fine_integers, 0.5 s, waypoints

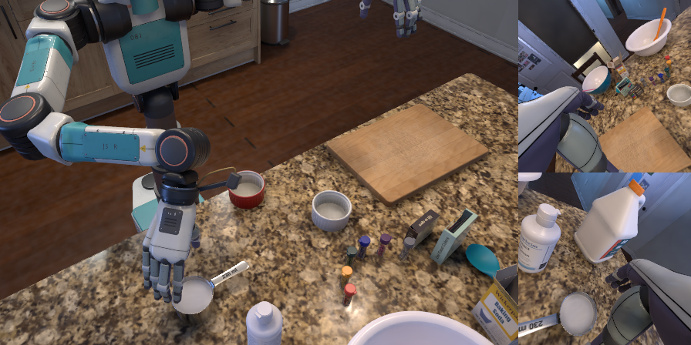R 676 -221 127, -1 0 -100, 68 -73 -1, 93, tips 15 -10 122, 21 103 119, 4 105 123, -13 105 119, -28 102 98. L 516 368 361, 0 0 -100, -100 0 0, 93, tips 15 10 122, 21 -103 119, 4 -105 123, -13 -106 119, -28 -102 98. Camera 1078 -328 774, -58 39 -71, 56 83 -1
67572,-22147,12699,-29220,-11465,146,9310,1484,-976,12203,2127,10342,11905,394,10509,12290,-1255,10539,11945,-2836,10151,9842,51622,36816,36130,22215,-22208,-3,9310,1501,976,12201,2123,-10342,11905,400,-10493,12290,-1252,-10560,11937,-2833,-10152,9841

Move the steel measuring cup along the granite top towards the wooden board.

68626,-22375,11699,-29560,-10736,0,9310,1481,-970,12204,2128,10337,11907,393,10506,12291,-1256,10535,11947,-2836,10149,9843,51610,36807,36173,22208,-22212,-1,9310,1502,976,12201,2123,-10342,11905,400,-10493,12290,-1252,-10560,11937,-2833,-10152,9841
